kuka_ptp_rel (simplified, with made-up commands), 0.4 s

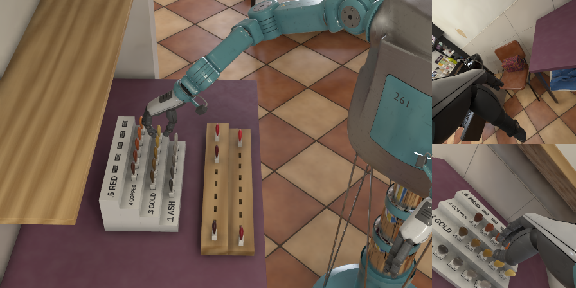R joints 4 66 -11 98 27 -64 65, 440 -555 184, 6 -6 -100, 73 -68 9, 17, tips 15 31 124, 24 63 126, 6 63 125. L joints 28 32 -36 140 20 -110 51, 373 169 269, 0 0 -100, -100 0 0, 96, tips 15 12 123, 21 -106 124, 4 -106 125. Torso joints 478. Base. Camera 1169 433 1247, -51 -54 -67, -72 69 0

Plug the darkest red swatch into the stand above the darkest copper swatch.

R: PTP_REL {A1 8.97, A2 -12.41, A3 -8.48, A4 5.26, A5 -11.71, A6 -13.09, A7 4.18}
